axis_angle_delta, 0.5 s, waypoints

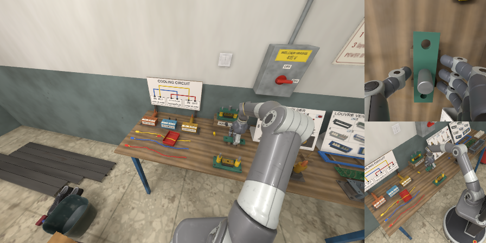R 660 -268 57, 3 -1 -100, 96 -27 4, 55, tips 0 -40 176, 30 37 178, 0 38 178, -30 37 178. Base. Camera 26 154 747, 78 -2 -63, -3 -100 0

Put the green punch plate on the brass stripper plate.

position: 0.0 0.0 0.0; rotation: -0.40 -0.91 0.13 0.1; gripper: 4.0; thumb: 0.0 0.9 0.0; index: 0.0 -0.8 0.0; middle: 0.0 -0.8 0.1; ring: 0.0 -0.8 0.0
base: 0.0 0.0 0.0
